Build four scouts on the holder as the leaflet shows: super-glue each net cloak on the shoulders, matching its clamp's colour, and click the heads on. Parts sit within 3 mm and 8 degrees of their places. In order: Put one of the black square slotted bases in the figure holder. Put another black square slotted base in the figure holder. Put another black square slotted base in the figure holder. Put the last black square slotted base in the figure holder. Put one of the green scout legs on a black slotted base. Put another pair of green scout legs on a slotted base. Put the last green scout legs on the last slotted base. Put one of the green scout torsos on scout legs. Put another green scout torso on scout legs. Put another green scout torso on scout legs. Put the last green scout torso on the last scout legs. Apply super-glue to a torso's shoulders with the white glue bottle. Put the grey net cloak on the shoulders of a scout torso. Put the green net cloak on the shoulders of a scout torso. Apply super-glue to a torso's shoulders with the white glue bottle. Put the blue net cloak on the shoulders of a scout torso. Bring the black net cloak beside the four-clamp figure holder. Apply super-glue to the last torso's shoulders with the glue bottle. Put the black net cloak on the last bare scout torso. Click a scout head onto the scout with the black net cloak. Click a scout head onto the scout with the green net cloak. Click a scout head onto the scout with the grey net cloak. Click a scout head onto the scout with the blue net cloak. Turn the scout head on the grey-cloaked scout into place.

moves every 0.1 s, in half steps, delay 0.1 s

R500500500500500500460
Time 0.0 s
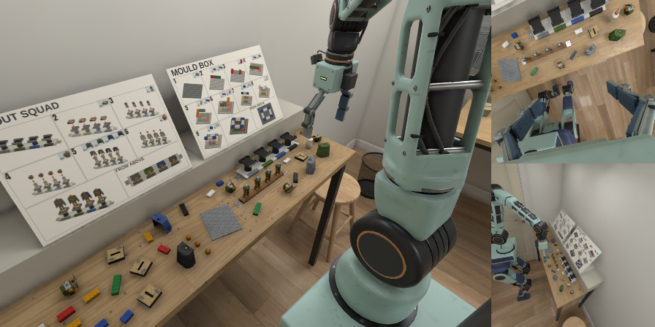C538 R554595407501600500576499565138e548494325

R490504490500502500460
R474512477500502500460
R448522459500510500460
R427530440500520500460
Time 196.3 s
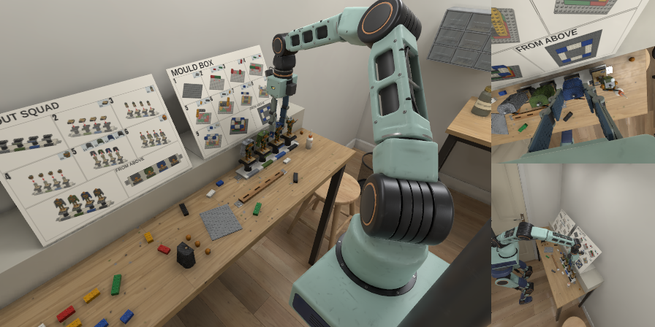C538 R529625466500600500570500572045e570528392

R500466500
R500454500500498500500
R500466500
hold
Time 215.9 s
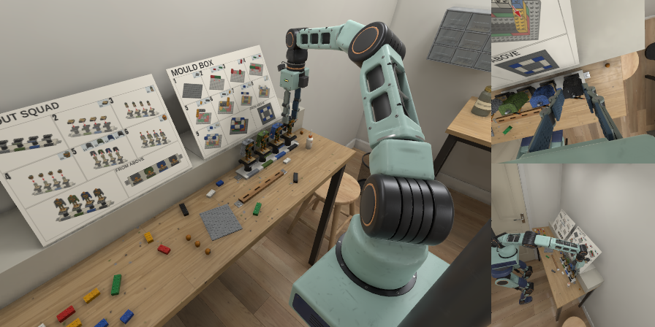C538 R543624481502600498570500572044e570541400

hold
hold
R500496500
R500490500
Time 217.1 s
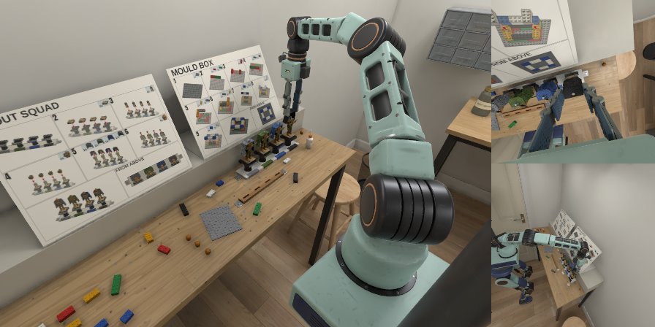C538 R543616481502600498570500572044e569539399

R499540502
R500522500
R500516500
R500518500
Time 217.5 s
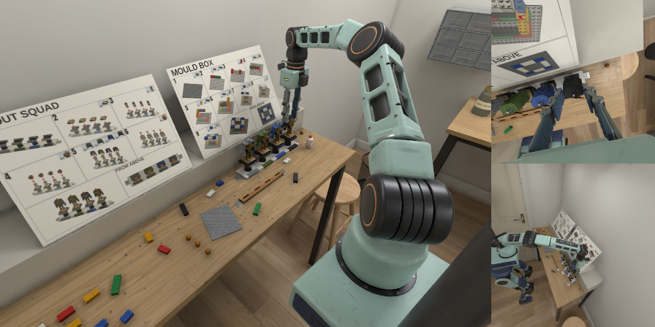C538 R542623481502600498570500572044e569541400

R500512500
hold
hold
R499498502
R499484502
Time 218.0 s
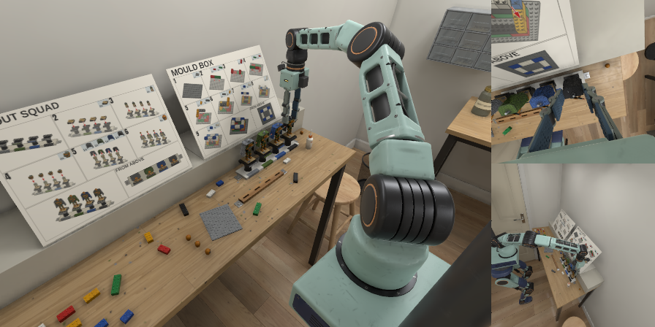C538 R543624481502600498570500572044e569541400

R500462500
R500448497
R500464500
hold
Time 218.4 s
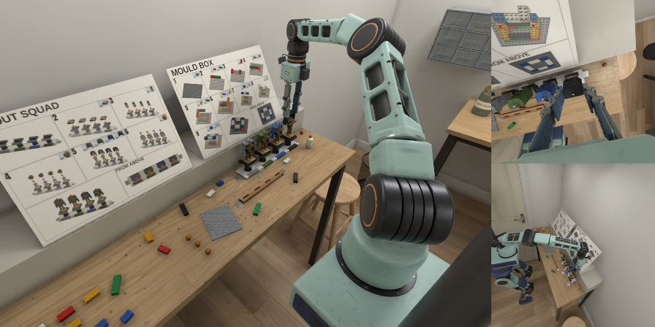C538 R543616481502600499570500572044e569539399

hold
hold
R498522499498498499500
R497544500495498497500
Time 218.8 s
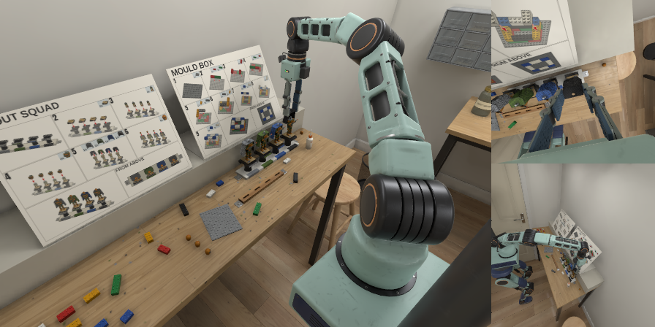C538 R543616481502600498570500572044e568539399

R498542503
R499522502
R501524498
R502530501e512510504
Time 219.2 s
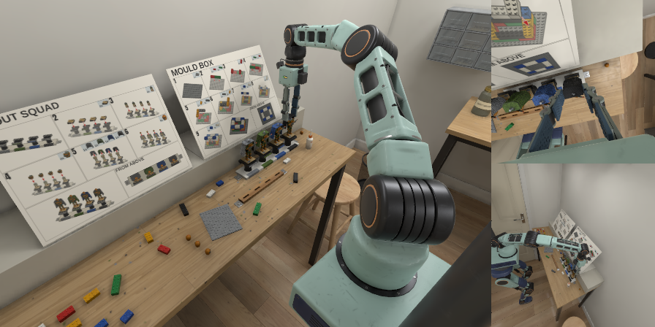C538 R542622481504600496569500572044e567543401

R500530500
R500530500
hold
hold
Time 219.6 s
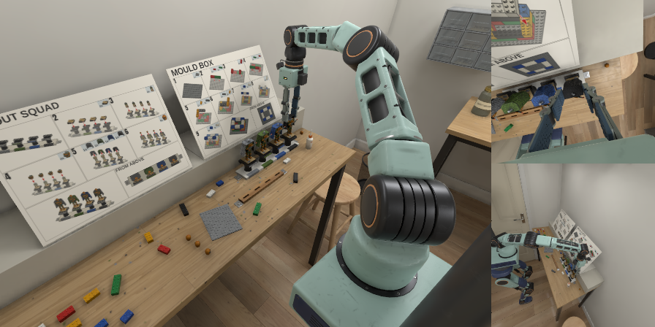C538 R542622481504600497569500572045e568543401

R500512500
R500498500
R500476500
R501456498
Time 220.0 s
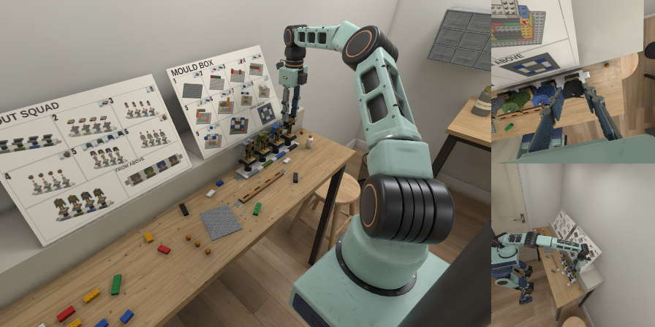C538 R542622481504600496569500572044e567543401

R501464498
R500486500
hold
hold
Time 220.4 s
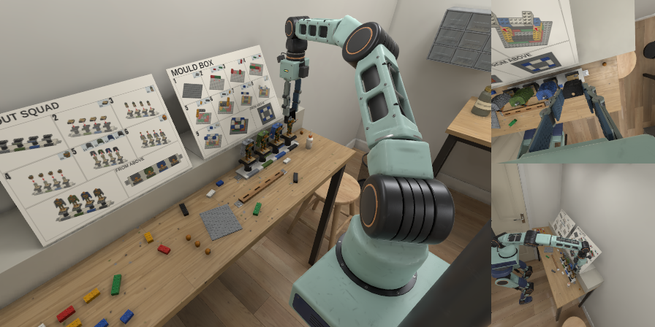C538 R542616481504600496569500572044e567541400

R503524500507500505500
R504546498510502510500
R504540498509502509500
R501520498
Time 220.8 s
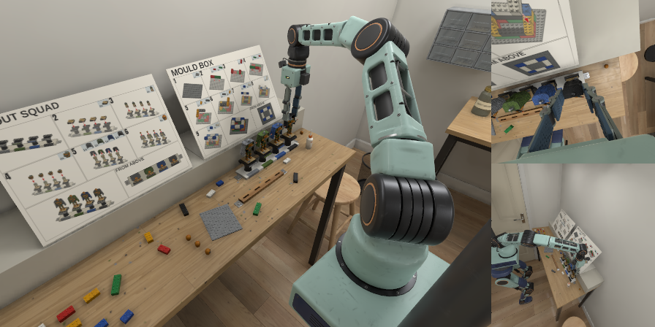C538 R543622481500600500570500572044e571539399

R498522499
R500528500
R500528500
hold
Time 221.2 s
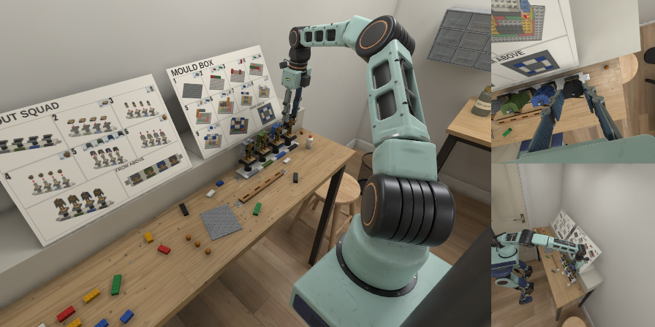C538 R543622481499600502570499572044e572538398

hold
R501516498
R501500498
R502478501
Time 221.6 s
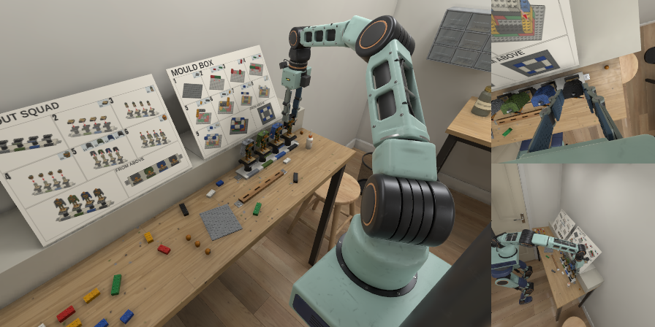C538 R543622481499600502570499572044e572538398

R500458500
R498464499
R500488500
hold
